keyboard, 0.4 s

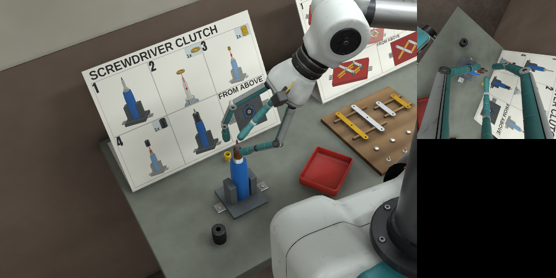R -4 628 602, -60 80 -2, -42 -30 86, 32, tips 0 -23 200, 19 11 200, -19 11 199. Camera 816, -7 71 70, 100 10 0

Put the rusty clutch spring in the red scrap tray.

> a1 f18
